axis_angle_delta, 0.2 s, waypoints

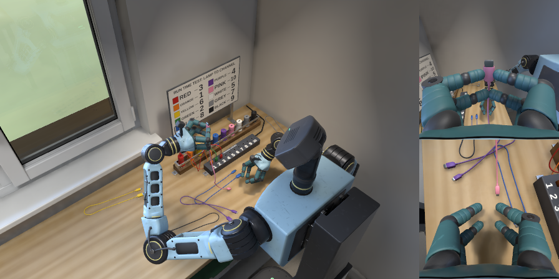R 383 -126 69, 17 59 -79, 98 -19 7, 21, tips 18 -19 131, 19 19 131, -19 18 131, -19 -18 131. L 407 64 463, -16 -99 0, -99 16 0, 10, tips 19 13 108, 19 -14 109, -19 -7 109, -19 6 109. Base. Camera -286 624 1294, 56 -44 -70, -64 -77 -2

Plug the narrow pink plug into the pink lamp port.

right position: 1.7 4.9 -0.3; rotation: -0.90 -0.37 -0.22 9.2; gripper: 2.2; index: 0.0 0.1 0.0; middle: 0.0 0.1 0.0; ring: 0.0 0.0 0.0
left position: 0.0 0.1 0.0; gripper: 0.0; thumb: 0.0 -0.2 0.0; index: 0.0 0.3 -0.2; middle: 0.0 0.4 -0.2; ring: 0.0 -0.4 -0.3
base: 0.0 0.0 0.0
